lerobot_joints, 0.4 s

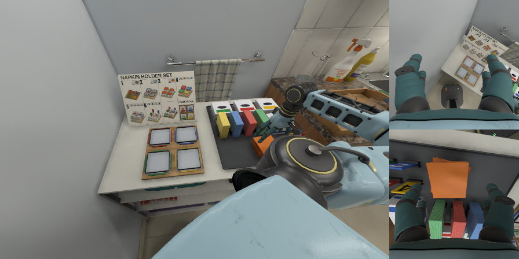R joints 87 139 -96 119 89 -82 -82, 159 -564 134, 1 1 -100, 47 88 1, 112, tips 19 -66 131, 19 66 131, -19 66 131, -19 -66 131. L joints 163 -6 -122 30 -41 101 -57, 444 30 709, 64 -7 -77, -4 -100 6, 112, tips 19 66 131, 19 -66 131, -19 -66 131, -19 66 131. Torso joints 703. Base. Head -41 49. Camera 109 -54 601, 50 -43 -75, -66 -75 0
{"right_j1.pos": 87.0, "right_j2.pos": 138.8, "right_j3.pos": -95.9, "right_j4.pos": 119.3, "right_j5.pos": 88.8, "right_j6.pos": -81.9, "right_j7.pos": -81.7, "right_grip.pos": 100, "right_thumb_x.pos": 18.6, "right_thumb_y.pos": -66.0, "right_thumb_z.pos": 130.8, "right_index_x.pos": 18.6, "right_index_y.pos": 65.7, "right_index_z.pos": 130.7, "right_middle_x.pos": -18.6, "right_middle_y.pos": 65.6, "right_middle_z.pos": 130.7, "right_ring_x.pos": -18.6, "right_ring_y.pos": -65.5, "right_ring_z.pos": 130.9, "left_j1.pos": 163.2, "left_j2.pos": -5.8, "left_j3.pos": -121.8, "left_j4.pos": 30.4, "left_j5.pos": -40.8, "left_j6.pos": 101.2, "left_j7.pos": -56.8, "left_grip.pos": 100, "left_thumb_x.pos": 18.6, "left_thumb_y.pos": 66.1, "left_thumb_z.pos": 131.0, "left_index_x.pos": 18.6, "left_index_y.pos": -66.1, "left_index_z.pos": 131.0, "left_middle_x.pos": -18.6, "left_middle_y.pos": -66.1, "left_middle_z.pos": 131.0, "left_ring_x.pos": -18.6, "left_ring_y.pos": 66.1, "left_ring_z.pos": 131.0, "t1.pos": 703.2, "forward.pos": 0.0, "left.pos": 0.0, "turn_left.pos": 0.0, "pan.pos": -41.3, "tilt.pos": 48.7}

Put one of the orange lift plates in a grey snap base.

{"right_j1.pos": 86.9, "right_j2.pos": 138.7, "right_j3.pos": -99.9, "right_j4.pos": 117.0, "right_j5.pos": 86.4, "right_j6.pos": -78.4, "right_j7.pos": -84.0, "right_grip.pos": 100, "right_thumb_x.pos": 18.6, "right_thumb_y.pos": -65.9, "right_thumb_z.pos": 130.8, "right_index_x.pos": 18.6, "right_index_y.pos": 65.8, "right_index_z.pos": 130.6, "right_middle_x.pos": -18.6, "right_middle_y.pos": 65.7, "right_middle_z.pos": 130.6, "right_ring_x.pos": -18.6, "right_ring_y.pos": -64.9, "right_ring_z.pos": 131.2, "left_j1.pos": 163.2, "left_j2.pos": -5.8, "left_j3.pos": -121.8, "left_j4.pos": 30.2, "left_j5.pos": -40.8, "left_j6.pos": 101.2, "left_j7.pos": -56.9, "left_grip.pos": 100, "left_thumb_x.pos": 18.6, "left_thumb_y.pos": 66.1, "left_thumb_z.pos": 131.0, "left_index_x.pos": 18.6, "left_index_y.pos": -66.1, "left_index_z.pos": 131.0, "left_middle_x.pos": -18.6, "left_middle_y.pos": -66.1, "left_middle_z.pos": 131.0, "left_ring_x.pos": -18.6, "left_ring_y.pos": 66.1, "left_ring_z.pos": 131.0, "t1.pos": 702.9, "forward.pos": 0.2, "left.pos": 0.1, "turn_left.pos": 0.0, "pan.pos": -41.3, "tilt.pos": 48.7}
